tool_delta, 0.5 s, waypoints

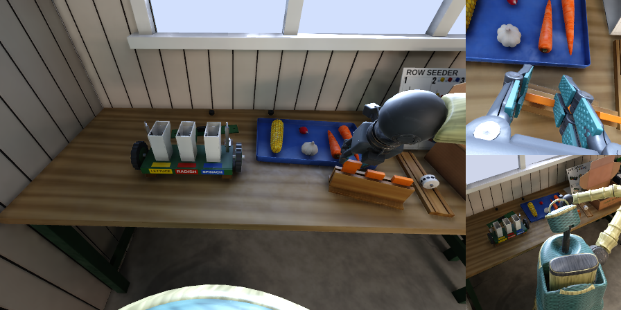R 331 375 413, 17 84 52, 95 1 -33, 41. Base. Camera 495, 0 67 74, 100 0 0

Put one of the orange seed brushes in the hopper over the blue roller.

R532438432500500501490 B500500500
